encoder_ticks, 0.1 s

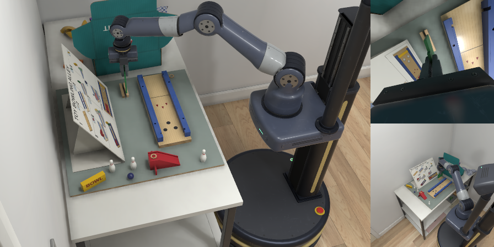R joints 26 64 35 0 80 -109, 639 -281 129, 0 0 -100, -99 12 0, 5. Torso joints 499. Base. Camera 824 1198 1409, -20 -65 -73, -96 27 2
2342,2781,2449,2046,2961,809,5,499,0,0,2048

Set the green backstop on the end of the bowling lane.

2310,2687,2577,2046,2928,987,0,499,0,0,2048
